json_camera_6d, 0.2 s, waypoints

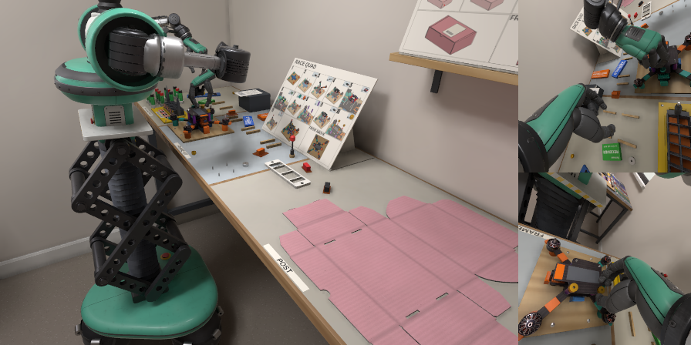R -228 -275 1376, 0 88 47, -100 5 -8, 22, tips 14 28 124, 24 66 126, 7 65 126, -10 40 66, -22 40 59. L -270 -452 1517, 1 88 47, -92 -18 35, 21, tips 15 -22 125, 15 -72 125, 6 -43 74, -10 -40 66, -22 -39 60. Base. Camera 494, -1 -88 -47
{"right": {"position": [-0.228, -0.275, 1.376], "rotation": [0.096, 0.471, -0.877, -0.995, 0.049, -0.083], "gripper": 0.022, "thumb": [0.014, 0.028, 0.124], "index": [0.024, 0.066, 0.126], "middle": [0.007, 0.065, 0.126], "ring": [-0.010, 0.040, 0.066], "little": [-0.022, 0.040, 0.059]}, "left": {"position": [-0.270, -0.452, 1.517], "rotation": [-0.392, 0.433, -0.812, -0.920, -0.175, 0.351], "gripper": 0.021, "thumb": [0.015, -0.022, 0.125], "index": [0.015, -0.072, 0.125], "middle": [0.006, -0.043, 0.074], "ring": [-0.010, -0.040, 0.066], "little": [-0.022, -0.039, 0.060]}, "base": [0.000, 0.000, 0.000]}

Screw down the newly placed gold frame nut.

{"right": {"position": [-0.228, -0.276, 1.377], "rotation": [0.439, 0.423, -0.792, -0.898, 0.213, -0.384], "gripper": 0.022, "thumb": [0.015, 0.029, 0.124], "index": [0.024, 0.065, 0.126], "middle": [0.007, 0.065, 0.126], "ring": [-0.010, 0.040, 0.066], "little": [-0.021, 0.039, 0.059]}, "left": {"position": [-0.270, -0.452, 1.517], "rotation": [-0.392, 0.433, -0.812, -0.920, -0.174, 0.351], "gripper": 0.021, "thumb": [0.015, -0.021, 0.125], "index": [0.015, -0.072, 0.125], "middle": [0.006, -0.044, 0.074], "ring": [-0.010, -0.040, 0.066], "little": [-0.021, -0.039, 0.060]}, "base": [0.000, 0.000, 0.000]}
